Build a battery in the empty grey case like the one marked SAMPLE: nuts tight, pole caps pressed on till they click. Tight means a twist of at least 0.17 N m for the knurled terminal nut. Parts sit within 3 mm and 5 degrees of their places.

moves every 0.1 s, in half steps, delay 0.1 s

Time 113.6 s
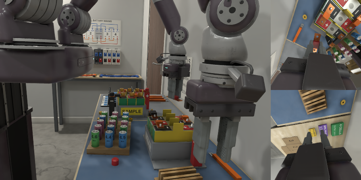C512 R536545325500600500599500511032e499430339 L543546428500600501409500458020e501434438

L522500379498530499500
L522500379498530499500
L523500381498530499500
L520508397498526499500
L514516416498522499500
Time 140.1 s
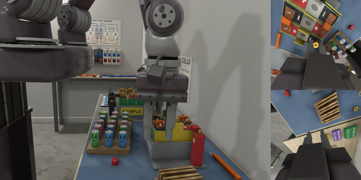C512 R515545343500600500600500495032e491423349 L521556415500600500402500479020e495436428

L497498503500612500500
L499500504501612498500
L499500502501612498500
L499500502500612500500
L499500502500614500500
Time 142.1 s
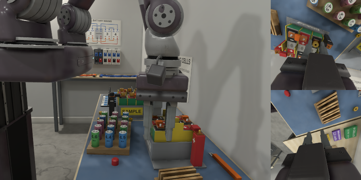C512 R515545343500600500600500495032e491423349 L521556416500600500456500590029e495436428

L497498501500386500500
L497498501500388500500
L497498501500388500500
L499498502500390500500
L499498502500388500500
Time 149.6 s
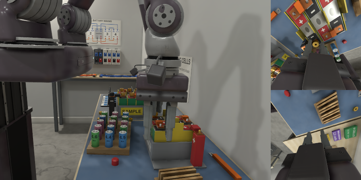C512 R515545343500600500600500495032e491423349 L521556416500600500456500410029e495436428

L499498502500388500500
L497498501498390499500
L497498501498388499500
L497498501500388500500
L497500501500388500500
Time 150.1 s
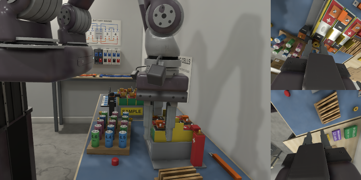C512 R515545343500600500600500495032e491423349 L521556416500600500557500418029e495436428

L498500499500390500500
L499498502498386499500
L499498502498388499500
L497500501500388500500
L497500501500388500500
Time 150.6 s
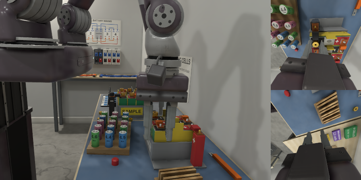C512 R515545343500600500600500495032e491423349 L521556416500600500600500509029e495436428

L497500501500396500472
L497498501500436500500
hold
hold
L497498501500508500500
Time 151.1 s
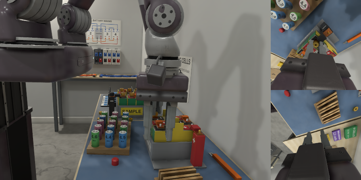C512 R515545343500600500600500495032e491423349 L521557416500600500577500564020e495436428

L497498501500544500500
L497498501500586500500
L497498501500604500500
L497498501500606500500
L497498501500608500500
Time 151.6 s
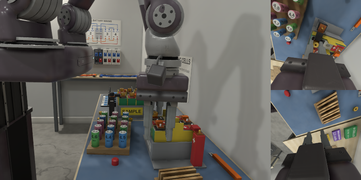C512 R515545343500600500600500495032e491423349 L521557416500600500600500506020e495436428

L497498501500608500500
L497498501500608500500
L497498501500608500500
L497498501500608500500
L497498501500606500500
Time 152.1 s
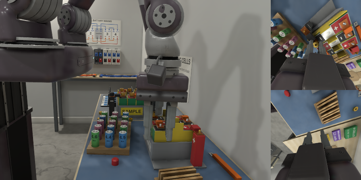C512 R515545343500600500600500495032e491423349 L521557416500600500557500418020e495436428

L497498501500608500500
L497498501500608500500
L497498501500610500500
L497498501500608500500
L497498501500608500500
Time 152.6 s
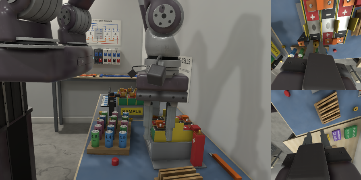C512 R515545343500600500600500495032e491423349 L521557416500600500460500408020e495436428

L497498501500602500500
L497498501500562500500
L497498501500522500500
hold
hold
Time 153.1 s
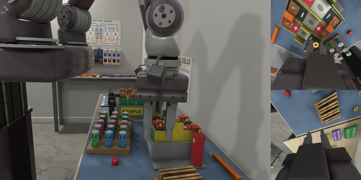C512 R515545343500600500600500495032e491423349 L521557415500600500416500446020e495436428

L497498501500534500500
L497498501500564500500
L497498501500548500500
hold
hold
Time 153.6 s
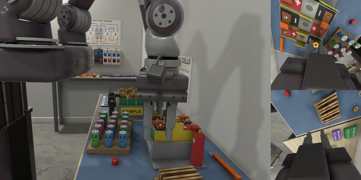C512 R515545343500600500600500495032e491423349 L521557415500600500404500473020e495436428

hold
L497498501500536500500
L497498501500566500500
L497498501500548500500
L497498501500518500500
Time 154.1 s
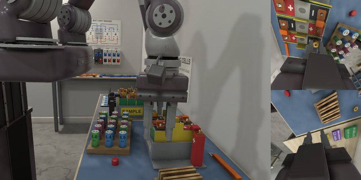C512 R515545343500600500600500495032e491423349 L521557415500600500400500501021e495436428

hold
hold
L497498501500520500500
L497498501500534500510
L497498501500524500509
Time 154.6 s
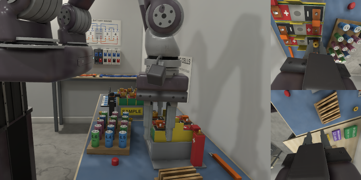C512 R515545343500600500600500495032e491423349 L521557416500600500401500513021e495436428

hold
hold
hold
hold
R514498502500496500500 L499482504500500500504
R537500503500492500497 L496466511
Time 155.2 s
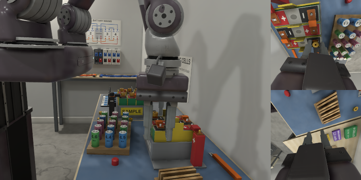C512 R515545343500600500600500495032e491423349 L521556416500600500402500520031e495435428

R565502506500480500500 L490456532500498500500
R594502509501470498500 L484454558500494500500
R610504512501478498500 L476468589500492500500
R616504512500492500500 L472484609500492500500
R620506511 L469490616500490500500
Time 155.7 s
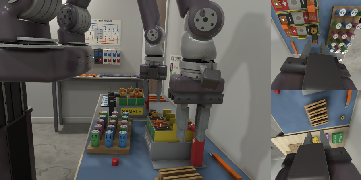C512 R538546344499600500599501512029e503432351 L517547430500600500401500516034e490425441

R618510510499500497500 L467492616502490501500
R608526509 L470494602502492501500
R596548507 L473494584502492501500
R572578504 L481496561
R546598502 L488498538
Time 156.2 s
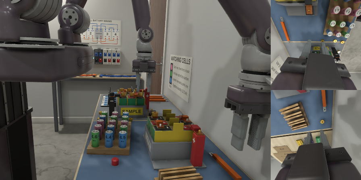C512 R568554347499600500599501512029e518454352 L511545457501600499400501508034e487422457

R521598500
R504584501 L496498505
R497560501
R498536499
R498516499
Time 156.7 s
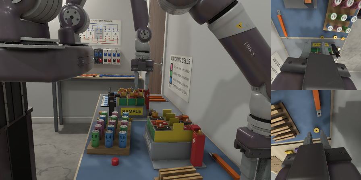C512 R572576347499600500599501512029e521473352 L510545460500600500400500508034e487422458

hold
hold
hold
R499512497
R499524496
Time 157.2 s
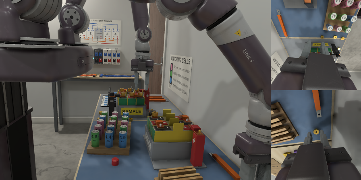C512 R572579347500600500599500512029e521475352 L510545460500600500400500508034e487422458

R499526496
R499522497
R496512499
hold
R497498501
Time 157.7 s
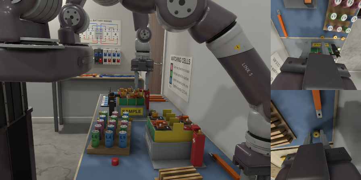C512 R572584346500600500599500512029e521480352 L510545460500600500400500508034e487422458

R499498502500500500471
hold
hold
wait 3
R498480499
R498456499
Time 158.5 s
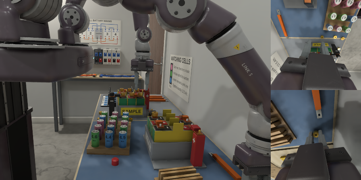C512 R572584346500600500599500512020e521479352 L510545460500600500400500508034e487422458

R498420499
R497392501
R493380510
R488380524
R476398549
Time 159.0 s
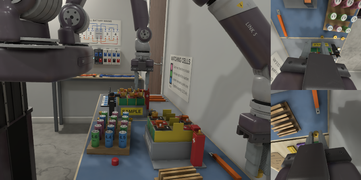C512 R572559347501600500599499512020e518454353 L510545460500600500400500508034e487422458

R464422575
R451456594 L497500501
R447478607
R446492611
R448496603502498501500
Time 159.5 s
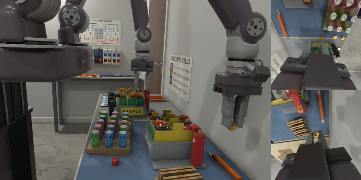C512 R561545370500600499599500512020e510439368 L510545460500600500400500508034e487422458

R458498581502496501500
R469500557502488501500
R477500541502452501500
R481500532500414500500
R485500529500392500500
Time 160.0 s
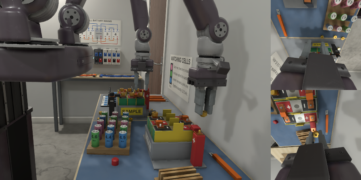C512 R553545388500600500593500537020e506437377 L510545460500600500400500508034e487422458

R485500527500388500500
R486504525500388500500
R486506523502394501500
R490510518502420501500
R492512512500454500500
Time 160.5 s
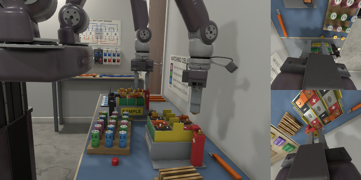C512 R549546395500600500519500598020e506438381 L510545461500600500400500508034e487422458

R494508506500480500500
hold
hold
R499500497500500500500
hold
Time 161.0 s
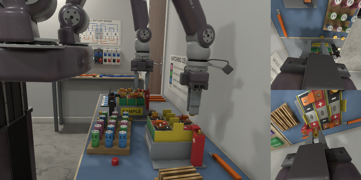C512 R549548396500600500504500600020e506439382 L510545460500600500400500508034e487422458

R498498499
hold
hold
hold
R497498497
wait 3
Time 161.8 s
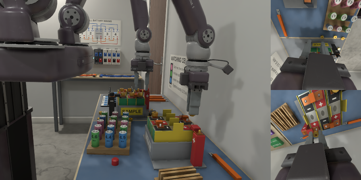C512 R549548396500600500505500600020e506438382 L510545460500600500400500508034e487422458

R500510500
R502522501
R504526499
R503524499
R500520500
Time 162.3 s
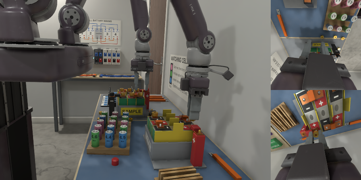C512 R550554396500600500505500600020e508443382 L510545461500600500400500508034e487422458

R498514499
R498508499
hold
hold
hold
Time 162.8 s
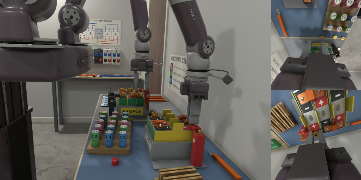C512 R550556397500600500505500600020e509445382 L510545461500600500400500508034e487422458

R496502499500548500500
R496502499500594500500
R497500497500612500500
R497500497500614500500
R499500497500614500500
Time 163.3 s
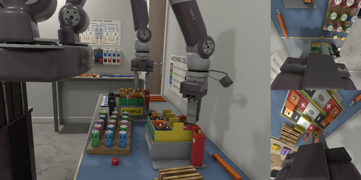C512 R550556397500600500573500569020e509444382 L510545461500600500400500508034e487422458

R499500497500614500500
R497500497500612500500
R497500497500614500500
R497500497500614500500
R497500497500614500500
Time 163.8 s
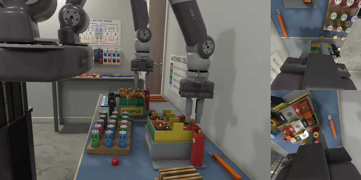C512 R550556396500600500595500469020e508444382 L510545461500600500400500508034e487422458

R496500499500614500500
R496500499500614500500
R497500497499614502500
R497500497499614502500
R497500497500612500500
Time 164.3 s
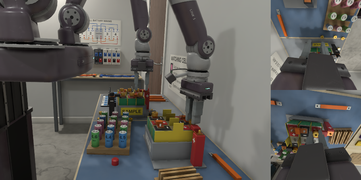C512 R550556396500600500518500402020e509444382 L510545461500600500400500508034e487422458

R497500497500612500500
R497500497500614500500
R496500499500614500500
R496500499500614500500
R497500497500612500500
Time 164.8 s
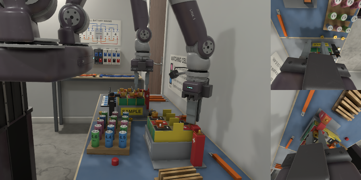C512 R550556397500600500423500437020e509444382 L510545461500600500400500508034e487422458

R497500497500612500500
R496500499500614500500
R496500499500614500500
R496500499500614500500
R496500499500614500500
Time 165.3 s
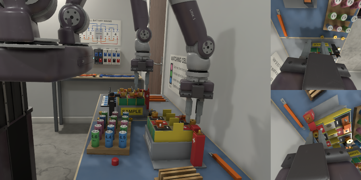C512 R550556397500600500407500537020e509444382 L510545461500600500400500508034e487422458

R496500499500606500500
R496500499500566500500
hold
hold
R496500499500500500500
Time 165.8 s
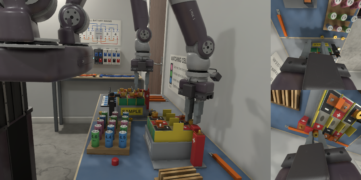C512 R550556397500600500437500578020e509444382 L510545461500600500400500508034e487422458

hold
R496500499500500500510
R496500499500498500509
R498498499500498500500
hold
R501498498500492500500
R499498497500454500500
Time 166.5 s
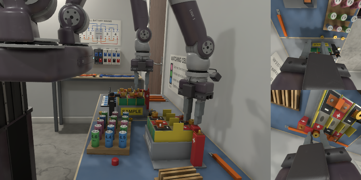C512 R549556396500600500436500577029e509445382 L510545461500600500400500508034e487422458

R498498499500412500500
R498498499500392500500
R498498499500386500500
R498498499500388500500
R498498499500388500500
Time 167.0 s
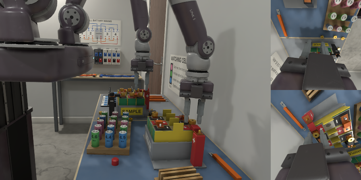C512 R549556396500600500400500502029e509444383 L510545461500600500400500508034e487422458

R498498499500386500500
R498498499502388501500
R498498499502388501500
R499498497500390500500
R499498497500388500500
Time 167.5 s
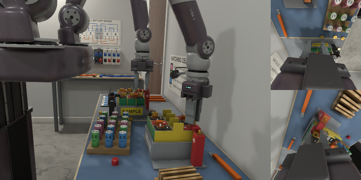C512 R549556396500600500450500414029e509444382 L510545461500600500400500508034e487422458

R498498499500388500500
R498498499500390500500
R498498499500388500500
R498498499500388500500
R498498499500388500500
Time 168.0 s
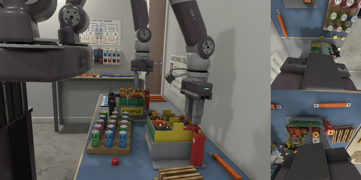C512 R549556396500600500551500414029e509444382 L510545461500600500400500508034e487422458

R498498499500388500500
R498498499500388500500
R498498499500388500500
R498498499500390500500
R498498499500388500500
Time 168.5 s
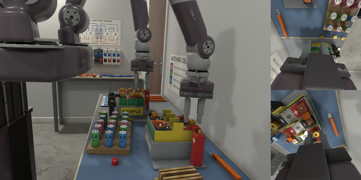C512 R549556396500600500600500501029e509444383 L510545461500600500400500508034e487422458

R498498499500388500500
R499498497500388500500
R499498497500388500500
R496500499502388501500
R496500499502398501472
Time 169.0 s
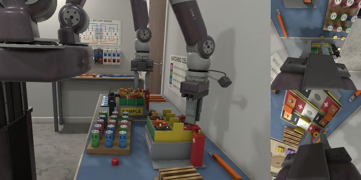C512 R550556396500600500548501588029e509444383 L510545461500600500400500508034e487422458

R498498499501434498500
hold
R498498499500496500500
R499498497500508500500
R499498497500548500500
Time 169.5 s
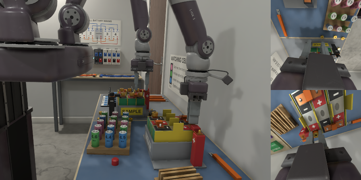C512 R549556397500600500510500599020e509444383 L510545461500600500400500508034e487422458

R499498497500590500500
R498498499500608500500
R498498499500612500500
R499498497500612500500
R499498497500612500500
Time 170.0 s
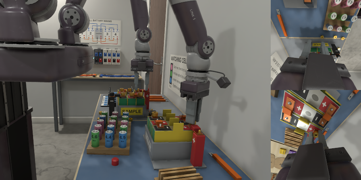C512 R549556397500600500583500556020e509444382 L510545461500600500400500508034e487422458

R497498497498614499500
R497498497498612499500
R496498499500612500500
R496498499500612500500
R496498499500612500500
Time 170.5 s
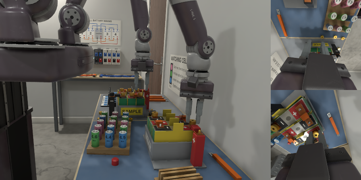C512 R550556396500600500589500455020e509444382 L510545461500600500400500508034e487422458

R496498499500612500500
R496498499500612500500
R496498499500612500500
R496498499500614500500
R496498501500612500500
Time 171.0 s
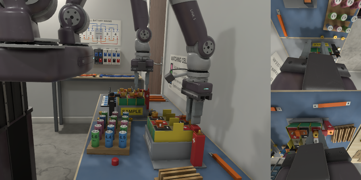C512 R550556396500600500505500400020e509444382 L510545460500600500400500508034e487422458

R496498501500612500500
R496498501500612500500
R496498501500610500500
R496498501500614500500
R496498501500612500500
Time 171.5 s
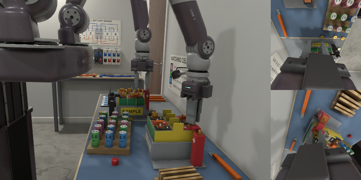C512 R550556396500600500416500446020e509444383 L510545460500600500400500508034e487422458

R496498501500612500500
R496498501502612501500
R496498501502612501500
R497498501500612500500
R497498501500604500500
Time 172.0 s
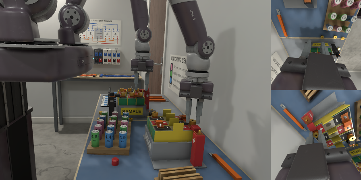C512 R550556396500600500412500547020e509444383 L510545460500600500400500508034e487422458

R497498501500566500500
L498498499
hold
hold
R498498499502500501510
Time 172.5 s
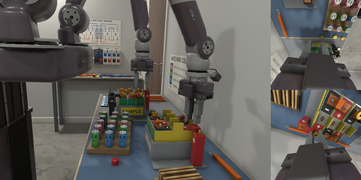C512 R549556396500600500437501578020e509444383 L510545460500600500400500508034e487422458

R498498499502500501509
R498498499500500500500
hold
R498498499500474500500
R498498499500430500500
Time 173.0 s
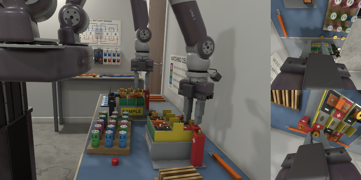C512 R549556396500600500431500572029e509444383 L510545461500600500400500508034e487422458

R498498499500400500500
R498498499500390500500
R498498499500388500500
R498498499500388500500
R498498499502388501500
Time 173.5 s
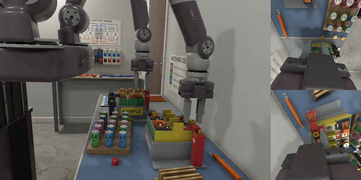C512 R550556397500600500402500481029e509444383 L510545460500600500400500508034e487422458

R496498499502386501500
R497498497500388500500
R499498497500388500500
R498498499500388500500
R498498499500388500500
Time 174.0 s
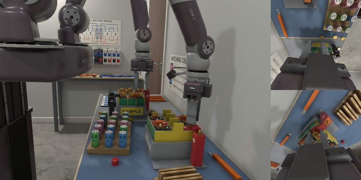C512 R549556396500600500468500405029e509444382 L510545460500600500400500508034e487422458

R498498499500386500500
R498498499500388500500
R498498499500390500500
R498498499500388500500
R498498499500388500500
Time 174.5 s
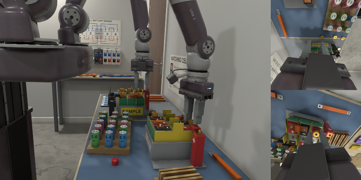C512 R549556396500600500568500426029e509444382 L510545460500600500400500508034e487422458

R498498499500388500500
R498498499500388500500
R498500499501390498500
R498500499501388498500
R499498497500388500500
